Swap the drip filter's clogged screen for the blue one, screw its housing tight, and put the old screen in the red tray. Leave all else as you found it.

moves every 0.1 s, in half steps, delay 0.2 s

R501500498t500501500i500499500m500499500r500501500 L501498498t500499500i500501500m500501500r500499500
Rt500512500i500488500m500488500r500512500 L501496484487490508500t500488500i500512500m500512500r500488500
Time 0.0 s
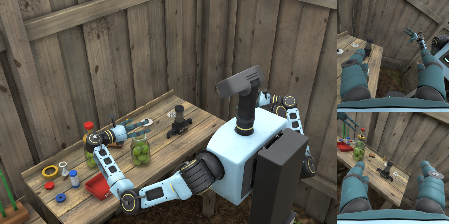C535 R583741620407507535529457586112t519434631i519566631m481566631r481434631e635776534 L462741572578510561559459431112t519566631i519434631m481434631r481566631e464759481

L505492462469476520500
Rt500511500i500489500m500489500r500511500 L507488444450458533500t500489500i500511500m500511500r500489500
Rt500510499i500490499m500490499r500510499 L509486438434444542500t500489500i500511500m500511500r500489500
R502498497t500511500i500490500m500490500r500510500 L511486442428432547500t500489500i500511500m500511500r500489500
Rt500501500i500499500m500499500r500501500 L513488450428426550500t500489500i500511500m500511500r500489500
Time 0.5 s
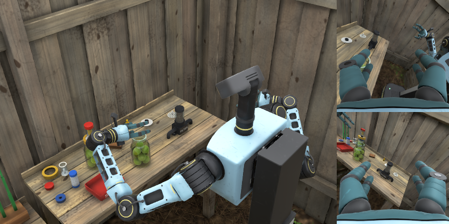C535 R583741620407507535529457586090t519447631i519554632m481554632r481446632e635776534 L462740566566531568574455449092t519553631i519446631m481446631r481554631e461758472

Rt500509500i500486500m500486500r500514500 L513490458434422549500t500489500i500511500m500511500r500489500
Rt500503500i500496500m500496500r500504500 L511492464442424547500t500490500i500511500m500511500r500489500e472428512
L509496470453428543500t500496500i500509500m500509500r500491500
Rt500506499i500491499m500491499r500509499 L507500473462434540500t500496500i500504500m500504500r500496500
Rt500499500i500501500m500501500r500499500 L505512479471446534500
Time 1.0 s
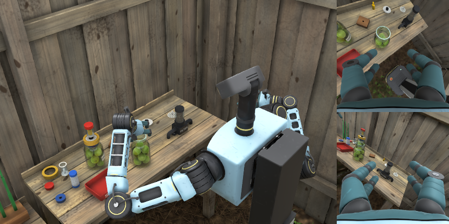C535 R583741620407507535529457586068t519457631i519542632m481542632r481458632e635776534 L463740557511578561596475514059t519537631i519461631m481461631r481539632e454741459

Rt500499500 L504524483482460526500t500493499i500507499m500507499r500493499
Ri500504500m500504500r500496500 L502526490489476516500t500499500i500501500m500501500r500498500
L502518494t500495499i500508499m500508499r500491499
Lt500502500i500499500m500499500r500501500
Lt500502500
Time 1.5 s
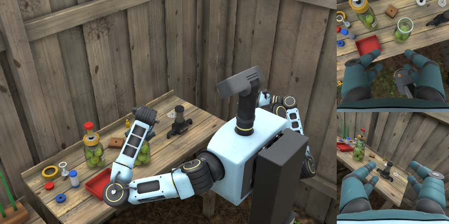C535 R583741620407507535529457586068t519458631i519542631m481542631r481458631e635776534 L463744553477586545589499546049t519532631i519467631m481467631r481533631e452736467

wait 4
R502498497 L502500497
hold
hold
L502498497
hold
hold
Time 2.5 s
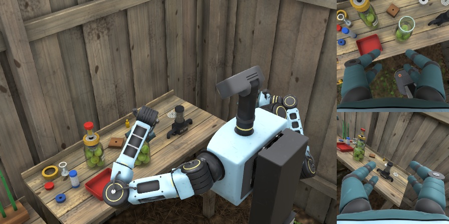C535 R583740620407507535529457586069t519457631i519543631m481543631r481457631e635776534 L463744553476586545588500547051t519534631i519466631m481466631r481533631e452736467

hold
R501500498
R495502504496498502500
R486508512491494506500
R471514524483488507500e503512544
R455522537474484509500e503516566
R433532546465480507500e503516586
R413544551458476505500e506512602
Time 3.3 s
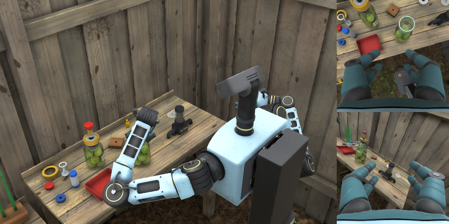C535 R580742622405506531527464589069t519457631i519543631m481543631r481457631e636776537 L463744553476586545588500547051t519534631i519466631m481466631r481533631e452736467

R392556553449472496500e505504621
R369562537443464487500e495500636
R345548494439450479500e470498643
R334524440440436470500e447496646
R341506403441428459500e425488645
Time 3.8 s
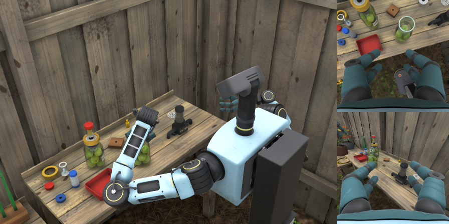C535 R562751631401512511510492599069t519457631i519543631m481543631r481457631e636779559 L463744553476586545588500547051t519534631i519466631m481466631r481533631e452736467

R352500394442434450500e406482637
R361500402444448441500e388476624
R365502410449462433500e376466614
R374504419461472424500e373452604
R389506425475484414500e376436596
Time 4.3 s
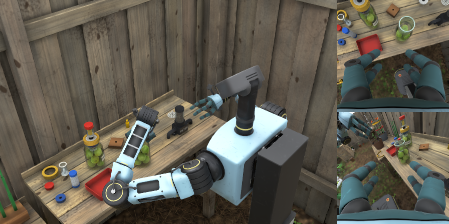C535 R526755612417534455470542586069t519457631i519543631m481543631r481457631e620777587 L463744553476586545588500547051t519534631i519466631m481466631r481533631e452736467

R407510437490496410500e385420588
R427512454505510406500e393408579
R446514477517522407500e406398568
R464512499528534412500e418392557
R478508521536542420500e431392547
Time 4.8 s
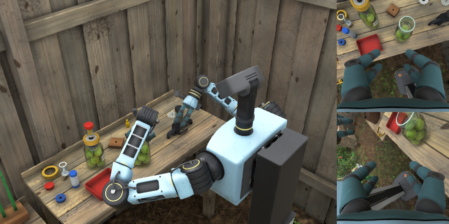C535 R506758598453568444499563577069t519457631i519543631m481543631r481457631e595764607 L463744553476586545588500547051t519534631i519466631m481466631r481533631e452736467

R491502540542550429500e443396536
R502496553544552441500e456404528
R507488559544552451500e466410520
R513482558541548463500e474418516
R513480551535542471500e481436509
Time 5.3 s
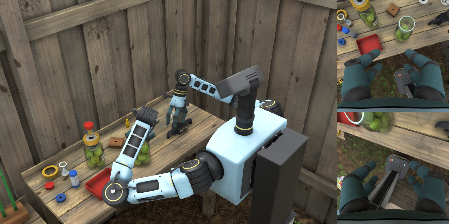C535 R503761605485596475551529581069t519457631i519543631m481543631r481457631e581743616 L463744553476586545588500547051t519534631i519466631m481466631r481533631e452736467

R515482542529532479500e487452505
R509486529519522487500e493468503
R506492516512512494500
hold
hold
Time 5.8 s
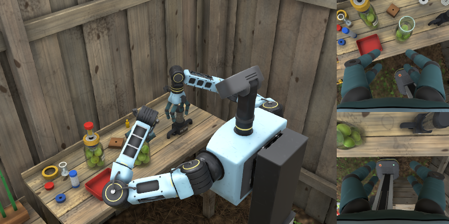C535 R505758615500600498573501569069t519457631i519543631m481543631r481457631e577730618 L463744553476586545588500547051t519534631i519466631m481466631r481533631e452736467

R503498500
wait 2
B501499500
B507492500
B516480500
B526469500
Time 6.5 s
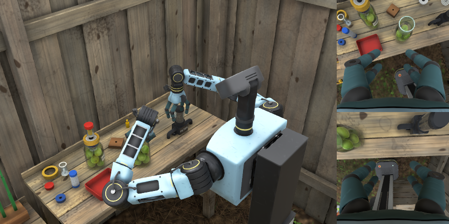C535 R505757616500600500574500568069t519457631i519543631m481543631r481457631e577729619 L463744553476586545588500547051t519534631i519466631m481466631r481533631e452736467

B533461500
B536457500
B535457500
B531462500
B525470500
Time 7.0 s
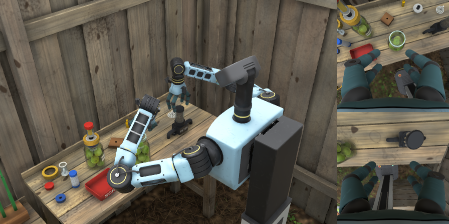C535 R507758639500600500574500568069t519457631i519543631m481543631r481457631e579729641 L465745576477586544588500547051t519534631i519466631m481466631r481533631e453736490

B516481500
hold
hold
hold
hold
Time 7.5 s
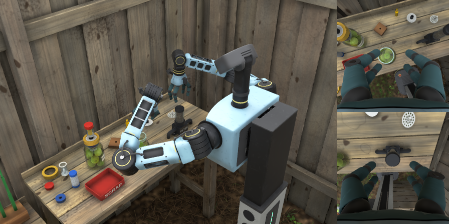C535 R509758657500600499574501568069t519457631i519543631m481543631r481457631e581729659 L467744594476587544588500547051t519534631i519466631m481466631r481533631e455736507

hold
hold
hold
hold
hold
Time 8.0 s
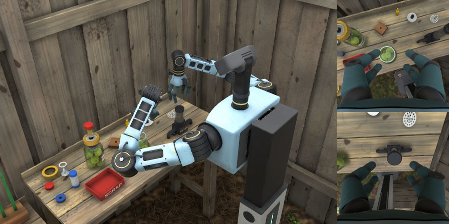C535 R508758656500600500574500568069t519457631i519543631m481543631r481457631e580729658 L466744593477586545588500547051t519534631i519466631m481466631r481533631e455736507

hold
hold
R502504501500502500500t500501500i500499500m500499500r500501500
R502528504500510500500t500505500i500495500m500495500r500504500e508498503
R501556508500522500500e512506504
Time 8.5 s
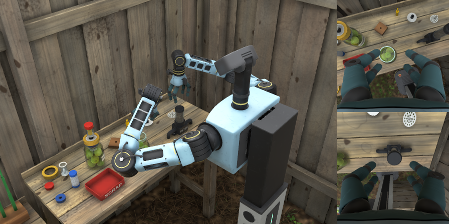C535 R508757655500600500574500568069t519457631i519543631m481543631r481457631e580729658 L466744592476586545588500547051t519534631i519466631m481466631r481533631e455736507

R502578511500536500500t500501500i500500499m500500499r500500499
R501586513500542500500t500505499i500492499m500492499r500509499
R503582510500534500500t500501500i500498500m500498500r500502500
R502572504t500505500i500492500m500492500r500508500
R503560500502508501500t500499500i500501500m500501500r500499500
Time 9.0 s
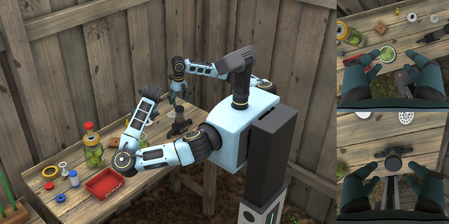C535 R508768657500600500584500554061t519461631i519539631m481539631r481461631e583731658 L466744592476586545588500547051t519534631i519466631m481466631r481533631e455736507

R501548498t500499500i500502500m500502500
R503530500r500497500
hold
hold
hold
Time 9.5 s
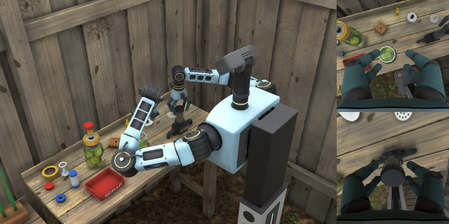C535 R508781658500600500588500547057t519463631i519537631m481537631r481464631e584737658 L466744592476586545588500547051t519534631i519466631m481466631r481533631e455736507

hold
R501498498t500505500i500495500m500495500r500505500
hold
Rt500505500i500495500m500495500r500505500
Rt500505500i500495500m500495500r500505500
Rt500505500i500495500m500495500r500505500
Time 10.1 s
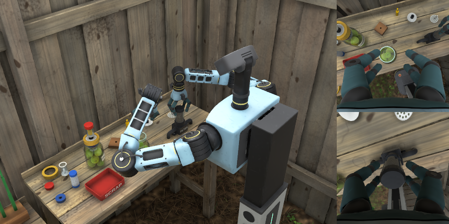C535 R508781658500600500588500547051t519467631i519534631m481534631r481466631e584737658 L466744592476586545588500547051t519534631i519466631m481466631r481533631e455736507

Rt500505500i500495500m500495500r500505500
Rt500505500i500495500m500495500r500505500
Rt500505500i500495500m500495500r500505500
Rt500505500i500495500m500501500r500499500
Rt500505500i500495500m500501500r500499500
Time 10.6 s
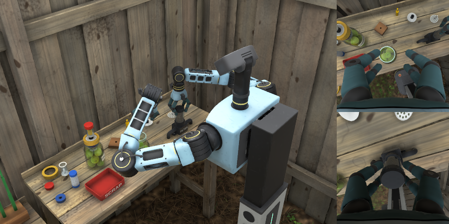C535 R508781658500600500588500547037t519474631i519528631m481528631r481472631e584737658 L466744592476586545588500547051t519534631i519466631m481466631r481533631e455736507

Rt500501500i500495500
Ri500499500m500499500r500501500
Rt500510497i500485495m500484496r500516496
Rt500520492i500472488m500469489r500531489
Rt500523490i500467484m500465485r500535485
Rt500518493i500475489m500472489r500528489
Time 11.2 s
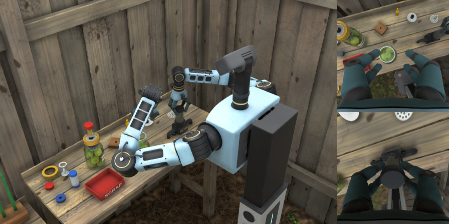C535 R508781658500600500588500547029t519477631i519523631m481528631r481472631e584737658 L466744592476586545588500547051t519534631i519466631m481466631r481533631e455736507

Rt500516494
Rr500527490
Rt499516494
Rt499517493i500473488m500470488r500529488
Rt499520492i500470485m500467486r500533486
Rt499516494i500475489m500472489r500527489
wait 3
R503496500
hold
hold
R503496500499474502500
R501496498499442502500
R501494498500402500500t499517494i500473488m500470488r500530488e500486503
R501494496502372501500t499519492i500470485m500467485r500534485
R501494496500354500500t499522491i500467483m500464483r500537483
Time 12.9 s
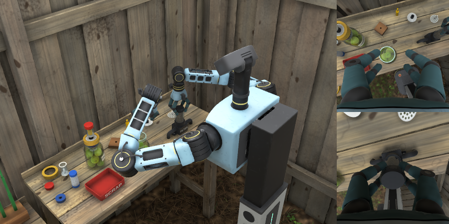C535 R508781658500600500585500553024t519480630i519520630m481526631r481474631e584737658 L466744592476586545588500547051t519534631i519466631m481466631r481533631e455736507

R502492494499348502500t499523490i500466481m500462481r500539481
R503492495499346502500e498484503
R503492495499346502500i500467482e502482504
R505490496500344500500
R505490496500344500500
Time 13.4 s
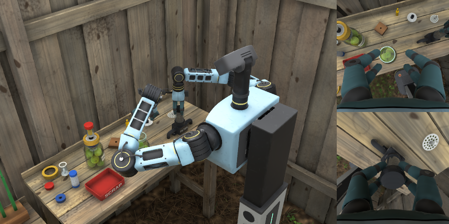C535 R508781657500600500498500600023t519480630i519519630m481526631r481474631e584734658 L466744592477586545588500547051t519534631i519466631m481466631r481533631e455736507

R507490497500346500500
R508490499499346502500
R508490499499346502500
R507490500500344500500e505484503
R507490500500346500500e500484503
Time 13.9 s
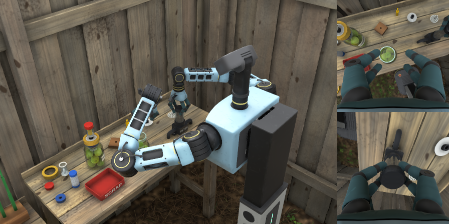C535 R508781656500600500410500543023t519480630i519519630m481526631r481474631e585732659 L466744592477586545588500547051t519534631i519466631m481466631r481533631e455736507

R508490503500346500500e500484503
R507490505500346500500e499490502
R507490505500346500500e499488502
R504490505500346500500e499486502
R504490505500346500500
